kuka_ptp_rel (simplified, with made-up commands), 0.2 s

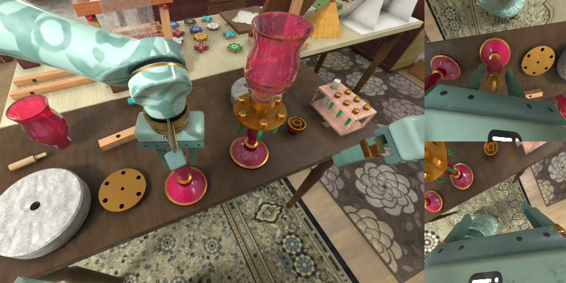R joints 83 66 -56 144 -137 119 18, 393 -239 216, 32 9 -94, 26 -97 0, 110. L joints 118 31 -111 125 -110 86 -107, 393 105 137, 1 0 -100, -14 99 0, 46. Torso joints 256. Base. Camera 175 9 507, 59 7 -80, 12 -99 0

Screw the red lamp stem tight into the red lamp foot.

R: PTP_REL {A1 -0.08, A2 0.05, A3 -0.01, A4 -0.07, A5 0.01, A6 -0.11, A7 -0.05}
L: PTP_REL {A1 -1.79, A2 0.00, A3 2.24, A4 -0.40, A5 -1.52, A6 2.90, A7 22.60}
